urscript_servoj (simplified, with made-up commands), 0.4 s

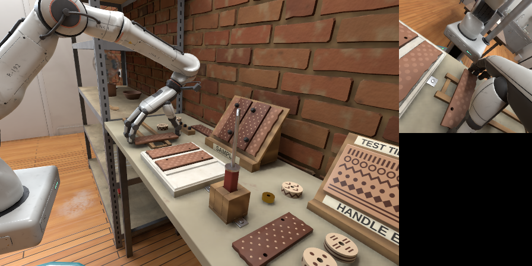R joints -18 33 80 -39 129 143, 522 162 21, 0 3 -100, -99 -12 -1, 136, tips 21 -24 169, 30 162 168, 6 162 169, -18 160 167, -38 152 143. Torso joints 392. Base. Camera 362 -615 324, 38 86 -34, 92 -39 5
servoj([-0.3121, 0.5795, 1.3880, -0.6720, 2.2583, 2.4927])
rq_move(0)
set_thumb([0.021, -0.024, 0.169])
set_index([0.030, 0.162, 0.168])
set_middle([0.006, 0.162, 0.169])
set_ring([-0.018, 0.160, 0.167])
set_little([-0.038, 0.152, 0.143])
set_torso([0.392])
set_base([0.000, 0.000, 0.0000])

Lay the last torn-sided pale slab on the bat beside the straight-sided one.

servoj([-0.2950, 0.5428, 1.3658, -0.8029, 2.3646, 2.3351])
set_thumb([0.021, -0.020, 0.170])
set_index([0.030, 0.156, 0.170])
set_middle([0.006, 0.160, 0.170])
set_ring([-0.018, 0.159, 0.168])
set_little([-0.040, 0.155, 0.140])
set_base([0.000, 0.000, 0.0001])
